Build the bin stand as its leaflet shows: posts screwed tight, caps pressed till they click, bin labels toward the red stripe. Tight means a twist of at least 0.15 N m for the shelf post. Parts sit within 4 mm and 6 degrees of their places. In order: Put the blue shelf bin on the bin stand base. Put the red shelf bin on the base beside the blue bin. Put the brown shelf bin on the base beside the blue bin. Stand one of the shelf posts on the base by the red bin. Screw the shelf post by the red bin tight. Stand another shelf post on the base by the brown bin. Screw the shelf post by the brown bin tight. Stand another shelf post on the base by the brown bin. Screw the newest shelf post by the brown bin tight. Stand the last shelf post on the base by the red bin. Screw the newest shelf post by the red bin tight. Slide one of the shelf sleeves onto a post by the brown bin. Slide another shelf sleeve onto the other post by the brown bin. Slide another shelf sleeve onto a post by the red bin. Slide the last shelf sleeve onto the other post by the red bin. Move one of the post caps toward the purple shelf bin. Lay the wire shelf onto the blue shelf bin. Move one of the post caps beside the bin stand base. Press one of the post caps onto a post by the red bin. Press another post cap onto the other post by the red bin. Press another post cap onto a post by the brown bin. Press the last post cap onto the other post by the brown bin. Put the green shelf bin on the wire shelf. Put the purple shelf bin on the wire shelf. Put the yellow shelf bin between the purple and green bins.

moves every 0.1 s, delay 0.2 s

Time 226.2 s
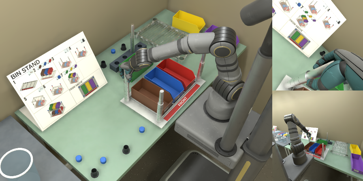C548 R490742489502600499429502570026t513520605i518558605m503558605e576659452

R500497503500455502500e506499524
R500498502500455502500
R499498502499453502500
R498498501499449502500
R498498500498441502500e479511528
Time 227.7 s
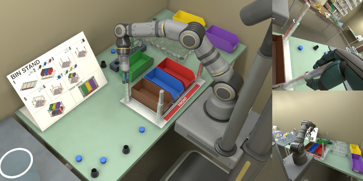C548 R490741489499600500510500401025t513520605i518558605m503558605e556676484

hold
hold
hold
hold
hold
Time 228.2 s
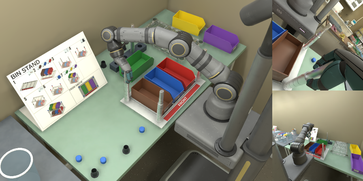C548 R490741489500600499555499417025t513520605i518558605m503558605e547688484

Rt500505500i500496500m500496500
Rt500506500i500495500m500495500
Ri500495500
Rt500505500i500495500m500495500
Rt500500499i500495500m500495500
Ri500498500m500495500
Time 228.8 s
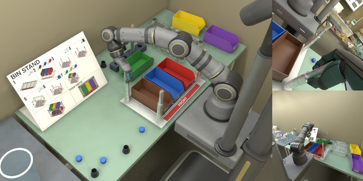C548 R490741489500600499556499417017t513524605i518554605m503554605e546688484

Ri500500499m500495500
Rt500501500i500499500m500499500
Rt501507499i500495499
Rt501511498i500491498m500499499
R500500501501508500500m500497498
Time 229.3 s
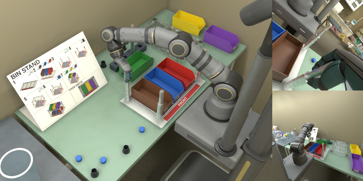C548 R490741489500600499556499417015t512523604i518552606m503549606e546688484

R500500500501528500500t501510497m500496498
R501500500501548500500
R501500500500563501500e537456497
R501499501500569501500
R500499501500572501500t502512497i499492497
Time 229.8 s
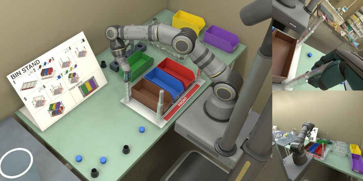C548 R490742489500600501529501404012t512525604i519550606m503549605e550684485

R500499501500573500500t502514496i499491497
R500499501500573500500t503515496i499490497m501497499
R501499501500573501500
R501500501500572501500
R501500502500570501500
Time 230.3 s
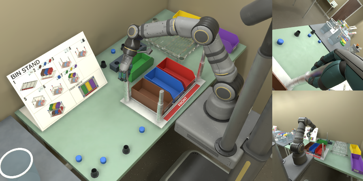C548 R490742489501600501438501422012t512525604i519550606m504549605e566667479

R501500501500562501500
R501500501500555501500
R501500501500549501500t504514496i498490496m500495498
R501500501500544501500
R500500500500541501500
